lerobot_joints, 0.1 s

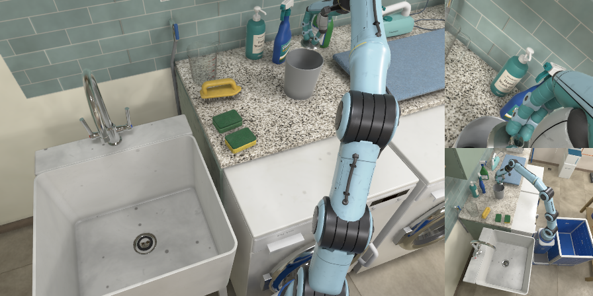R joints 41 20 4 61 27 64 -44, 873 -415 591, 7 0 -100, 100 -5 7, 13, tips 18 42 147, 28 72 148, 7 74 148, -12 49 70, -25 49 63. Camera 122 359 1223, 57 -31 -76, -50 -87 -1
{"j1.pos": 41.4, "j2.pos": 19.7, "j3.pos": 3.6, "j4.pos": 61.0, "j5.pos": 27.2, "j6.pos": 64.0, "j7.pos": -43.5, "grip.pos": 11, "thumb_x.pos": 17.8, "thumb_y.pos": 42.2, "thumb_z.pos": 146.7, "index_x.pos": 27.6, "index_y.pos": 71.5, "index_z.pos": 148.5, "middle_x.pos": 7.0, "middle_y.pos": 74.3, "middle_z.pos": 148.3, "ring_x.pos": -11.7, "ring_y.pos": 49.5, "ring_z.pos": 69.5, "little_x.pos": -25.1, "little_y.pos": 48.6, "little_z.pos": 62.9}

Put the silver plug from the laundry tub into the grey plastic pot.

{"j1.pos": 40.6, "j2.pos": 20.4, "j3.pos": 4.3, "j4.pos": 61.4, "j5.pos": 25.9, "j6.pos": 63.0, "j7.pos": -43.2, "grip.pos": 0, "thumb_x.pos": 17.8, "thumb_y.pos": 47.2, "thumb_z.pos": 145.7, "index_x.pos": 27.6, "index_y.pos": 68.5, "index_z.pos": 147.5, "middle_x.pos": 7.0, "middle_y.pos": 71.3, "middle_z.pos": 147.2, "ring_x.pos": -11.7, "ring_y.pos": 50.3, "ring_z.pos": 67.3, "little_x.pos": -25.0, "little_y.pos": 48.8, "little_z.pos": 61.6}
